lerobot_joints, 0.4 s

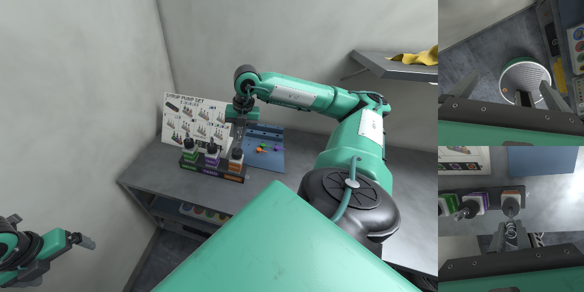R joints 80 82 -65 130 -81 102 97, 399 -387 264, 0 0 -100, -75 -66 0, 18. L joints 53 53 -59 129 73 -103 68, 436 232 119, 0 0 -100, 0 -100 0, 110. Torso joints 676. Base. Head -40 44. Camera 117 -53 630, 55 -46 -70, -64 -77 0
{"right_j1.pos": 79.9, "right_j2.pos": 82.3, "right_j3.pos": -65.0, "right_j4.pos": 130.2, "right_j5.pos": -81.4, "right_j6.pos": 102.1, "right_j7.pos": 97.2, "right_grip.pos": 16, "left_j1.pos": 53.3, "left_j2.pos": 53.2, "left_j3.pos": -59.5, "left_j4.pos": 128.7, "left_j5.pos": 73.1, "left_j6.pos": -102.8, "left_j7.pos": 67.8, "left_grip.pos": 100, "t1.pos": 675.9, "forward.pos": 0.0, "left.pos": 0.0, "turn_left.pos": 0.0, "pan.pos": -39.5, "tilt.pos": 44.2}

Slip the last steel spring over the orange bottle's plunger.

{"right_j1.pos": 76.9, "right_j2.pos": 83.1, "right_j3.pos": -66.7, "right_j4.pos": 130.2, "right_j5.pos": -84.7, "right_j6.pos": 98.7, "right_j7.pos": 95.9, "right_grip.pos": 15, "left_j1.pos": 53.3, "left_j2.pos": 53.2, "left_j3.pos": -59.5, "left_j4.pos": 128.7, "left_j5.pos": 73.1, "left_j6.pos": -102.8, "left_j7.pos": 67.8, "left_grip.pos": 100, "t1.pos": 675.9, "forward.pos": 0.0, "left.pos": 0.1, "turn_left.pos": 0.0, "pan.pos": -39.5, "tilt.pos": 44.2}
